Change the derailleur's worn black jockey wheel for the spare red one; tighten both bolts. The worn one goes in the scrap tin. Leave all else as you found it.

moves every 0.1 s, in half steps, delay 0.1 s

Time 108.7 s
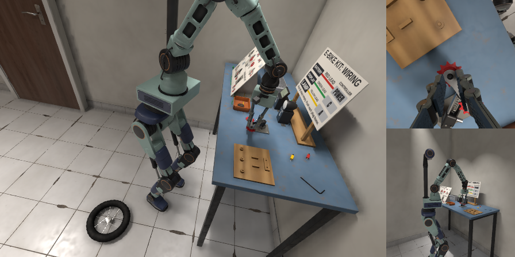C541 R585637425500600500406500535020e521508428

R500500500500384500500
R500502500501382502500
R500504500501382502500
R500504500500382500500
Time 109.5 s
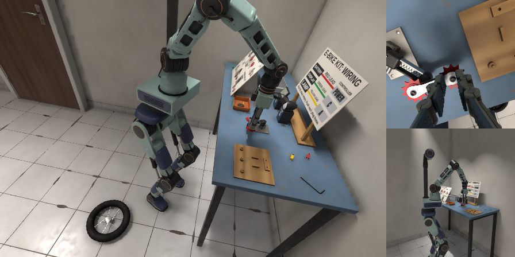C541 R586638425500600500480500402020e517516410

R500502500
hold
R502502499500500500480
R501500497
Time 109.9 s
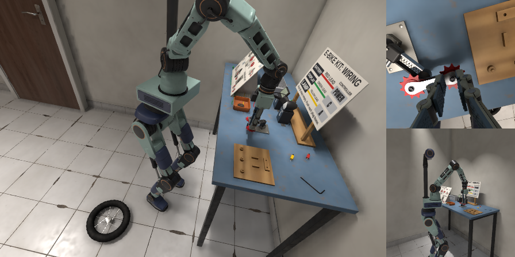C541 R585638425500600500484500401020e516517409

R499500494
hold
R500498500500510500500
R500498500500550500500
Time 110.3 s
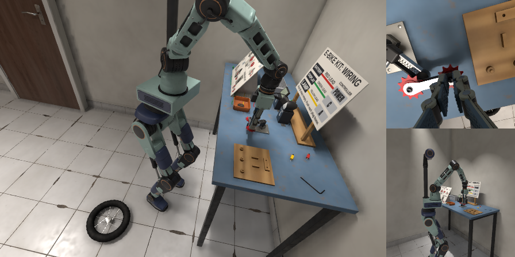C541 R585638424500600500484500401010e516517409

R500498500500594500500
R500498500500614500500
R500498500499618498500
R501498502499618498500
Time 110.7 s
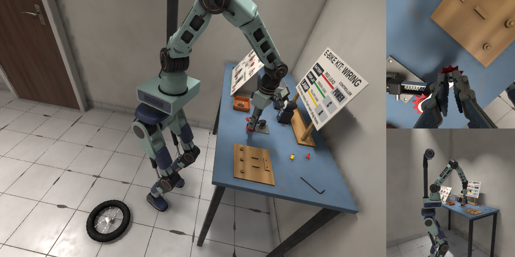C541 R585638424500600500424500435010e518513415

R501498502500618500500
R501498502500618500500
R501498502499618498500
R501498502499616498500
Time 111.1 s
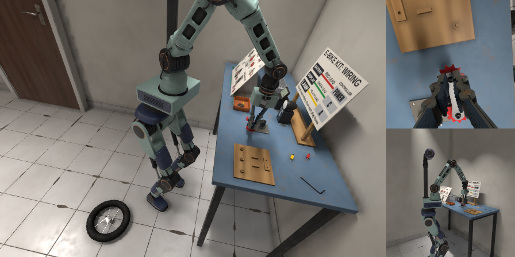C541 R585638424499600500402499519010e521509424

R503498501499618498500
R503498501499618498500
R503498501499620498500
R503498501499618498500
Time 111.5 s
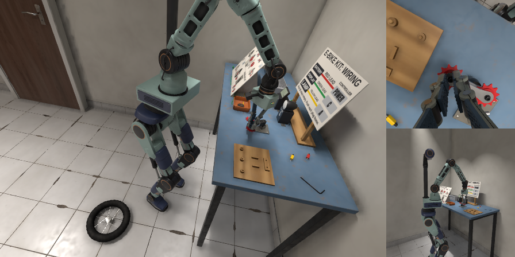C541 R585638424499600500454500589010e523507432

R503498501499618498500
R504498500499620498500
R504498500499618498500
R504498498499618498500e506498521
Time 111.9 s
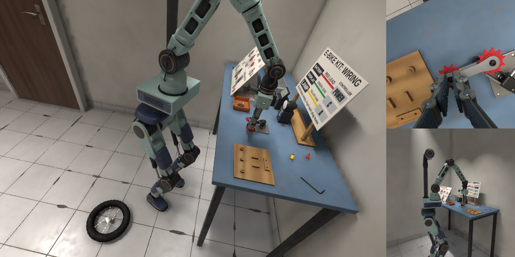C541 R585638424499600501541500591010e526506438

R504498498497618499500
R504498498497620499500
R504498498497620499500
R501498497497620499500
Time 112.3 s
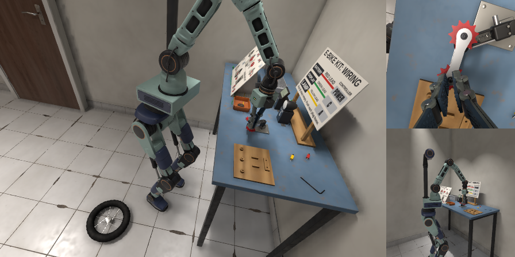C541 R585638424499600501597501525010e528506443

R501498497497618499500
R501498497497618499500
R501498497499618498500
R499498498499618498500
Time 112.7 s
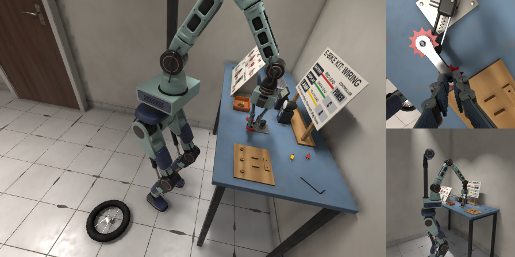C541 R586638424499600500580501440010e530506449

R499500498497620499500
R499500498497618499500
R499500498500608500500e506502521
R499500498500568500500
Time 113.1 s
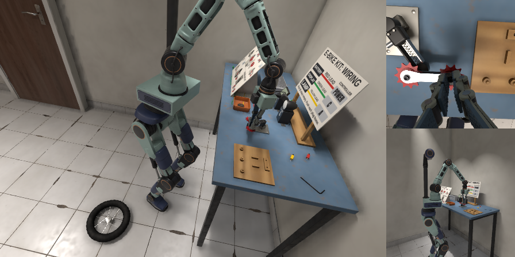C541 R586638424500600500504500400009e532506455

R498500501498524501500
hold
hold
R498500501500498500514
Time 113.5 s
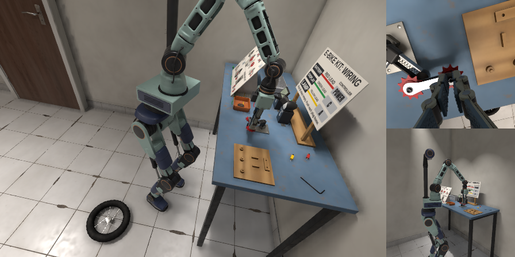C541 R586638424500600500483500401009e532507457

R498500501500498500510
R500500500
hold
R502500499500492500500
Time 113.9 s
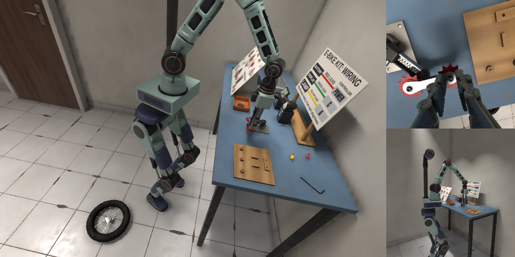C541 R585638424500600500484500401020e532506457

R500498500500450500500
R500498500501406502500
R499496498501386502500
R500496500500382500500
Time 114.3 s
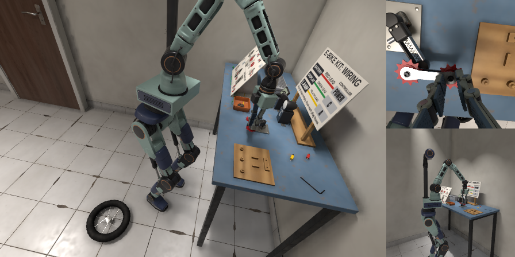C541 R586638424499600500531500405020e531506454

R500498500500382500500
R500500500501382502500
R502500499501380502500
R500500500500382500500
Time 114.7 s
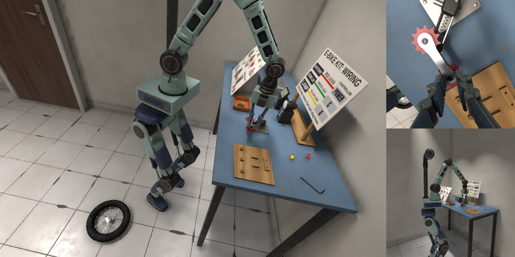C541 R586638424500600500594500465020e529505449

R500500500500380500500
R500500500501382502500
R500500500501384502500
R500500500501382502500
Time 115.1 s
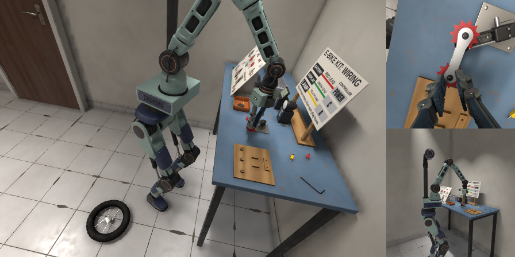C541 R586637424500600500586500551020e527505444

R500500500500380500500e488502468
R500500500500380500500
R499500498501382502500
R500502500499382503500
